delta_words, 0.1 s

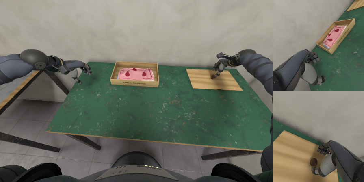R 575 491 557, 0 100 0, 32 0 95, 54, tips 15 12 124, 21 81 125, 4 81 125, -13 83 122, -28 85 109. L -290 397 406, 4 100 8, -44 9 -90, 54, tips 15 -12 125, 21 -81 125, 4 -82 125, -13 -82 121, -28 -84 109. Base. Head 0 52. Camera 559, 0 79 61, 100 0 0

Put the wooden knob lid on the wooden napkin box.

R down 21 near 10 close 11t500506500i500495500m500495500r500495500l500495500 L right 0 open 1t500500500i500500500r500500500l500500500 B500500500
